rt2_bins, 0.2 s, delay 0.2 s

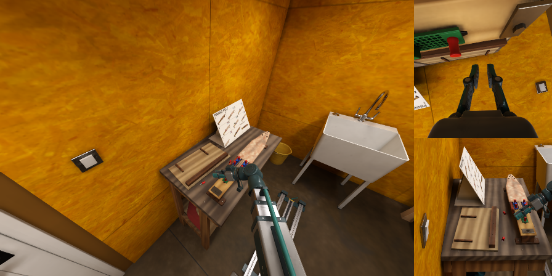R 438 512 124, -16 81 -56, -98 -8 17, 18. Base. Camera 20 226 788, 60 51 -62, 65 -76 0

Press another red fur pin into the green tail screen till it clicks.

0 118 144 114 76 123 115 207 128 128 128
